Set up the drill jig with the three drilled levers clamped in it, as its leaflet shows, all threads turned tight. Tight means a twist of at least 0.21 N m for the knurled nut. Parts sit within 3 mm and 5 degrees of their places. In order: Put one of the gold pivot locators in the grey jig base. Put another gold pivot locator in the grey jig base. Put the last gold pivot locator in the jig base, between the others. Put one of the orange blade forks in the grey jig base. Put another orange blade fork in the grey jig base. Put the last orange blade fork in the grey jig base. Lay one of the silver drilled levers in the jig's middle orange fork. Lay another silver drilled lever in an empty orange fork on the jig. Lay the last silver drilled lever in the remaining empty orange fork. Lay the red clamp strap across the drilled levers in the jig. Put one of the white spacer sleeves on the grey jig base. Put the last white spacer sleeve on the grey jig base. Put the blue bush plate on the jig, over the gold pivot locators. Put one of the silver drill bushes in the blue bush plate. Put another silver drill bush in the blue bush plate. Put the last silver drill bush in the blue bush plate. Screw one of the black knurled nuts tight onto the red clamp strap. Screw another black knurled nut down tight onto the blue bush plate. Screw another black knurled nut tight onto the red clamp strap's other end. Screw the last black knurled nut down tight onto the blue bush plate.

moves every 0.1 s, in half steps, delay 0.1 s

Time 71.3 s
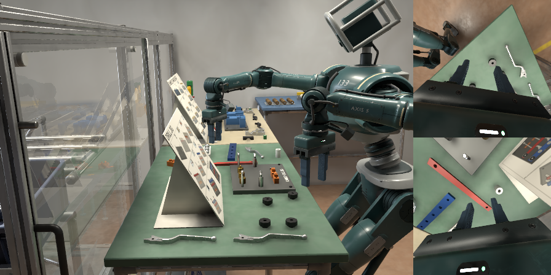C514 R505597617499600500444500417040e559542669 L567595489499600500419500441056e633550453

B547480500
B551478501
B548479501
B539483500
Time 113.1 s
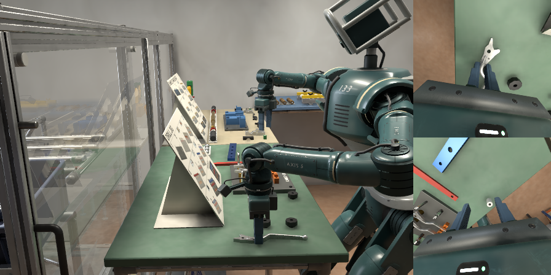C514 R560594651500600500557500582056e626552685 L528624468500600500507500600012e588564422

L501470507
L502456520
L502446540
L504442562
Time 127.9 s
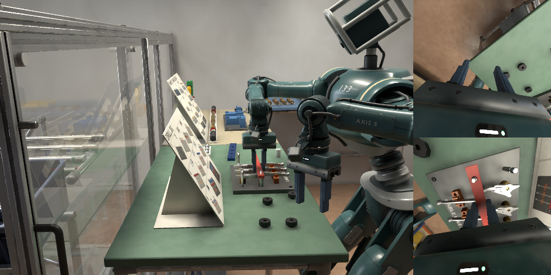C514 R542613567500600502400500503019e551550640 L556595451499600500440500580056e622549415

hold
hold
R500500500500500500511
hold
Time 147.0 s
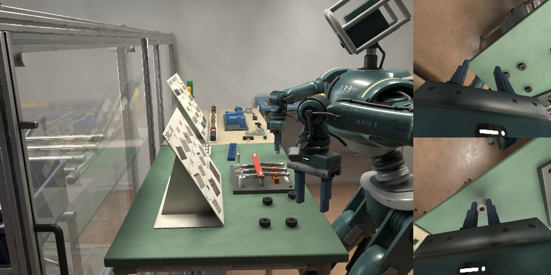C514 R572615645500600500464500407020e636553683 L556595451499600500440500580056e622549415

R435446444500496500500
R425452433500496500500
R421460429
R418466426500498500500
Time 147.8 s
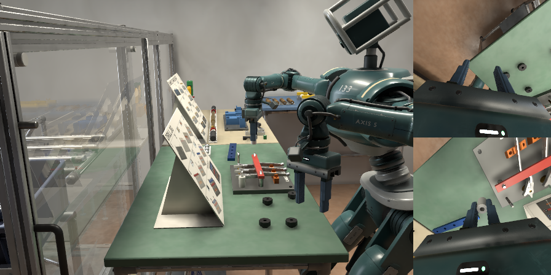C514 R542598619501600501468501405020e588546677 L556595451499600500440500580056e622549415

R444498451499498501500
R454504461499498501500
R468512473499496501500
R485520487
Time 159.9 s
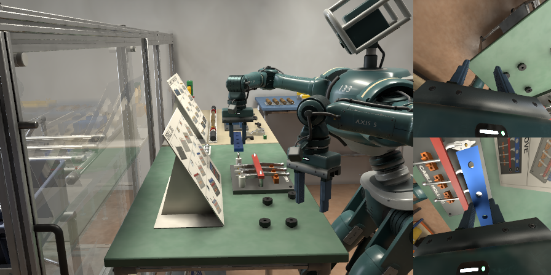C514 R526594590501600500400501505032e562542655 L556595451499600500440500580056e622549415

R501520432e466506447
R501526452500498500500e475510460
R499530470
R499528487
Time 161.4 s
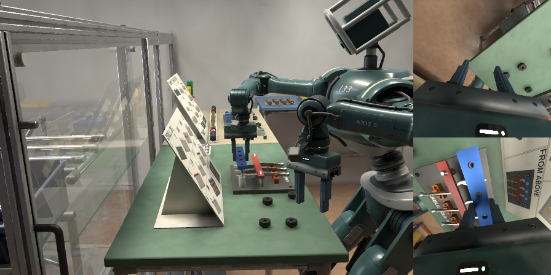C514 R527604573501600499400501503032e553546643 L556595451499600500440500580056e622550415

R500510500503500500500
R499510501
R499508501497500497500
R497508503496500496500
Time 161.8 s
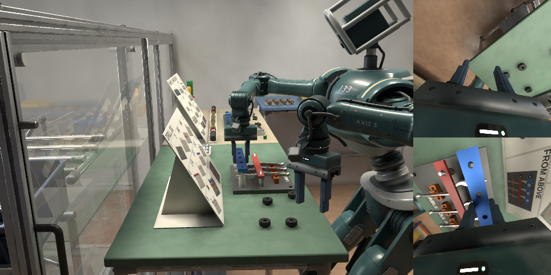C514 R526607573500600501400500502032e553546642 L556595451499600500440500580056e622550415

R497508503494500494500
R499508501496500496500
R499508501
R499510501
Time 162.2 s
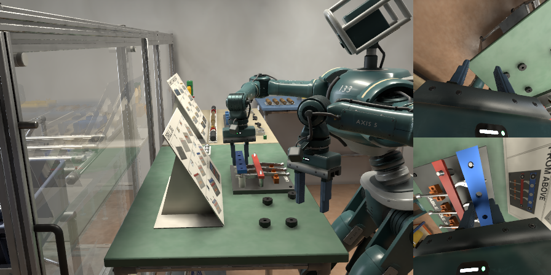C514 R526608573504600497400504503032e553548643 L556595451499600500440500580056e622550415

R497510503
R499510501501500501500
R500508500506500506500
R501510499507500507500
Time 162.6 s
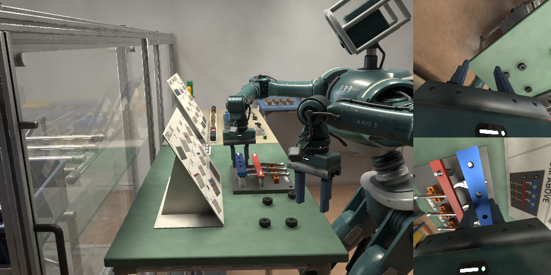C514 R526610573504600497400504503032e553549644 L556595451499600500440500580056e622550415

R501506499506500506500
R501504499
hold
hold
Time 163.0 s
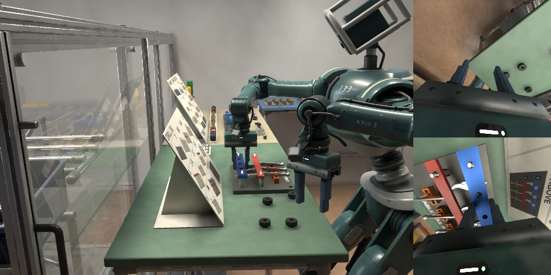C514 R526612573500600500400500503032e553549643 L556595451499600500440500580056e622550415

hold
R500504500501500499515
hold
hold
hold
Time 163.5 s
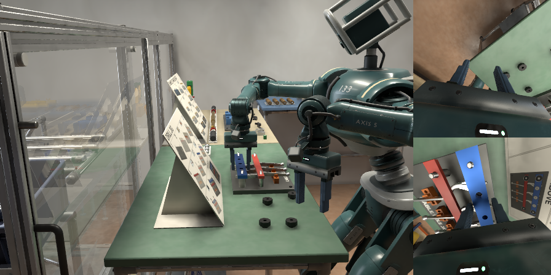C514 R526612573500600501400500503046e552549642 L556595451499600500440500580056e622550415

hold
R500498500
hold
R500496500
R501492501500502500500
R500484503500512500500
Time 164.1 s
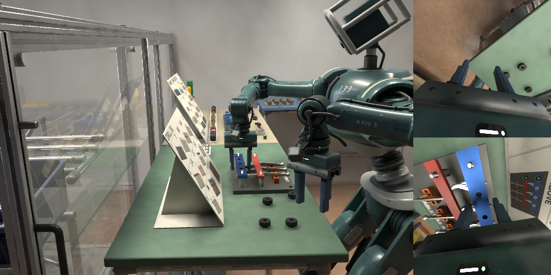C514 R526612573500600501400500503047e552549642 L556595451499600500440500580056e622550415

R496476510500522500500
R488470528500534500500
R482470551500542500500
R475474574500544500500
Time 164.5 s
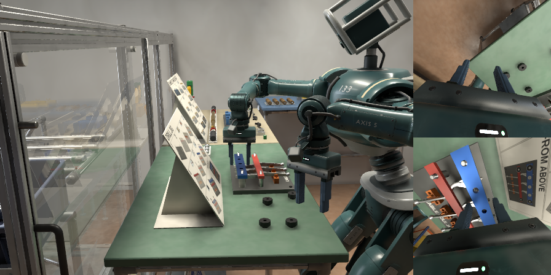C514 R526607576500600501402500518047e554547644 L556595451499600500440500580056e622550415

R469478591500544500500
R464484604500544500500
R463488608500544500500e543494553
R461492610500544500500e542492546
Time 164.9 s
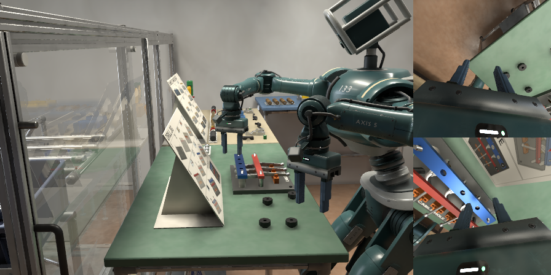C514 R519603594500600500412500548047e561546655 L556595451499600500440500580056e622550415

R461494610500544500500
R461498610500544500500
R461498610500542500500
R461502610501542499500
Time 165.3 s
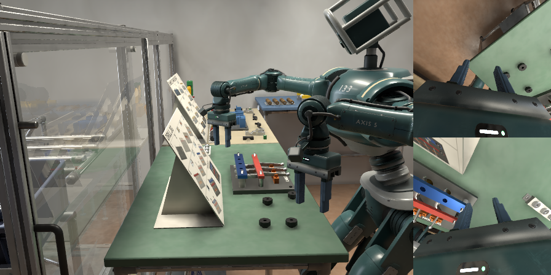C514 R511601617500600499432501574047e569545664 L556595451499600500440500580056e622549415

R463506608501544499500
R463508605501544501500
R466510600501544501500
R469514589500544500500
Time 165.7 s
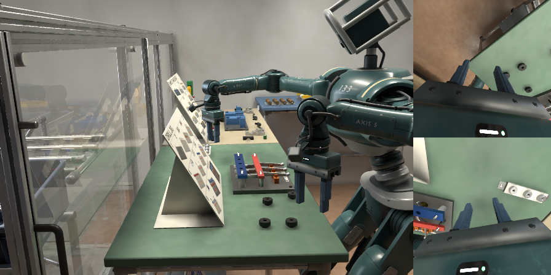C514 R504602639501600499459501591047e573547667 L556595451499600500440500580056e622549415

R475518572500544500500
R478518555501544501500
R484520541501538501500
R491522525500526500500
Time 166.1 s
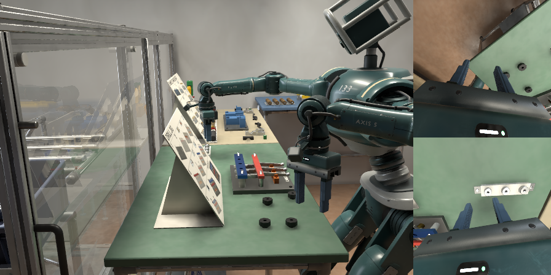C514 R498605655500600499490501599047e572549667 L556595451499600500440500580056e622549415

R497520511500514500500
R499514501
hold
R500502500
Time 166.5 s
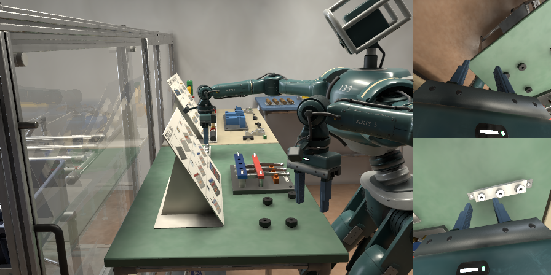C514 R497609659500600499503501600047e571550666 L556595451499600500440500580056e622549415

hold
R500500500
hold
R499504499
R499512499
R499522499
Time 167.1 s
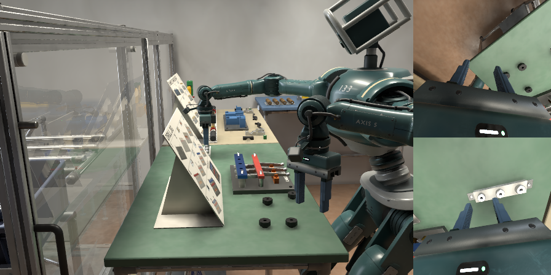C514 R497610659500600499503501600047e571550666 L556595451499600500440500580056e622549415

R499536499
R499542499e497510497
R501538499e499504499
R500524500e499504499
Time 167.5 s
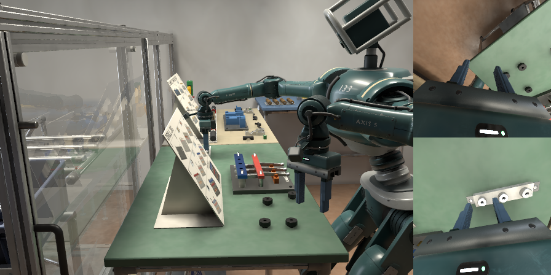C514 R497617659500600499502501600047e571553665 L556595451499600500440500580056e622549415

R500512500
R500506500
hold
hold
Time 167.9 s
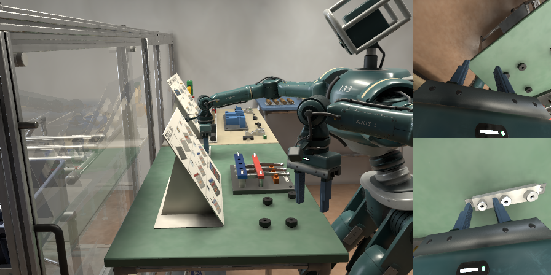C514 R497620658500600499503501600047e570553665 L556595451499600500440500580056e622550415

hold
R500500500500500500460
R500500500500500500460
R500500500500500500460
R500500500500500500466
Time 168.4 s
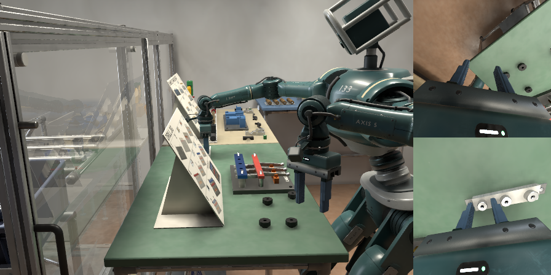C514 R497620658500600499503501600034e570553665 L556595451499600500440500580056e622550415

hold
hold
R500496500
R500486500
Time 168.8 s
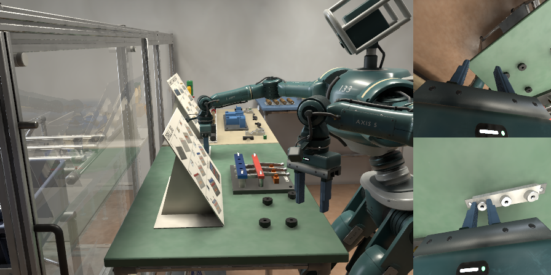C514 R497620658500600499503501600021e570553665 L556595451499600500440500580056e622550415

R500474497
R504460487
R511452468
R520452440501500499500
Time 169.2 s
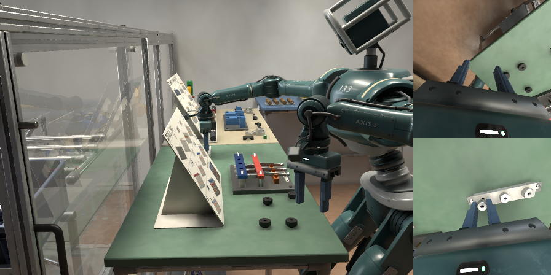C514 R497615657500600499503501600021e571551666 L556595451499600500440500580056e622550415

R526458417
R532466403
R535472397
R535476395
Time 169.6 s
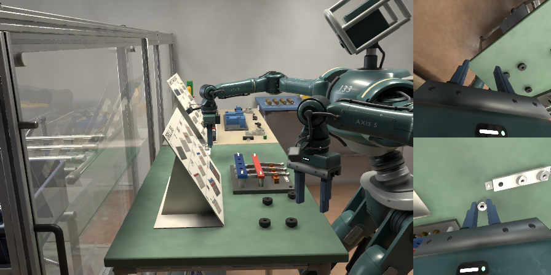C514 R502607642500600500503500600021e572548667 L556595451499600500440500580056e622550415

R535480392
R535484392
R536486393e476482475
R536488393e469486468
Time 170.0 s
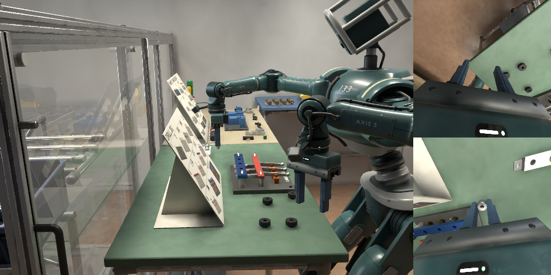C514 R509602619501600500503500600021e569546664 L556595451499600500440500580056e622550415

R535488392500500500500e464486460
R535492392
R536494393
R535494395
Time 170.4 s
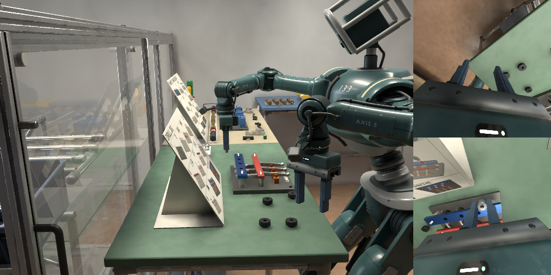C514 R516600597500600501503499600021e562543656 L556595451500600500440500580056e622549415

R533498402
R530500413
R524504427
R518506441
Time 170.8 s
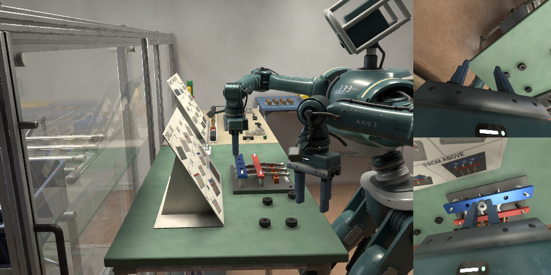C514 R523599576500600501503499600021e554542644 L556595451499600500440500580056e622549415

R514512456
R508516476
R503520492
R500514500
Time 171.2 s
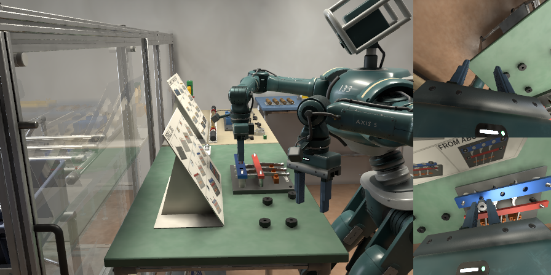C514 R526602566500600501503499600021e550543637 L556595451499600500440500580056e622549415

R500508500500502500500
hold
R500500500500500500500
hold
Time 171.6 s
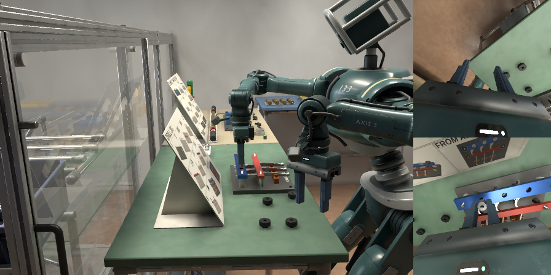C514 R526604566500600501504499600021e550544637 L556595451499600500440500580056e622549415

hold
R500500500
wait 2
R500502500
R500504500
R500508500
R500510500
